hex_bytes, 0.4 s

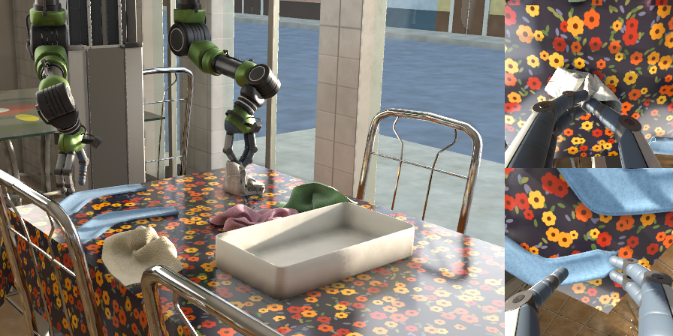R -445 541 1811, 1 100 -2, -24 -2 -97, 59, tips 0 -39 145, 12 38 147, -12 38 147. L -30 522 1973, -3 100 -2, -84 -3 -54, 0, tips 0 4 146, 12 -9 146, -12 -8 146. Base. Camera 1391, 0 26 97, 100 -2 0

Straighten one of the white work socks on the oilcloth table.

80080080080080080088180080080080080080080080080082267C81F7A47DD996FFF800800800800800800800800800800800800
